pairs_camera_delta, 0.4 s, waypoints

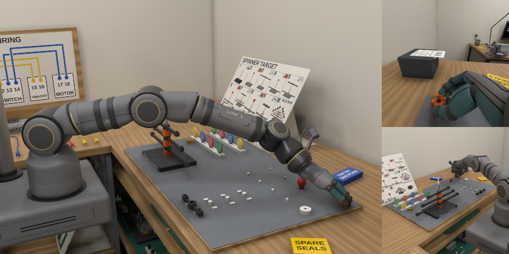R 358 167 974, 69 66 30, 14 29 -95, 21, tips 13 19 104, 20 54 105, 6 52 106. Base. Camera 487, -4 -96 -29

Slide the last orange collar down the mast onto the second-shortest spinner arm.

position x=-1 y=-6 z=-1 rotation rx=+0.0 ry=-0.5 rz=-0.2 grip=-21 thumb thumb_x=+1 thumb_y=+20 thumb_z=-5 index index_x=-1 index_y=-11 index_z=-2 middle middle_x=-1 middle_y=-7 middle_z=-4 | base forward=+0 left=+0 turn_left=+0.0
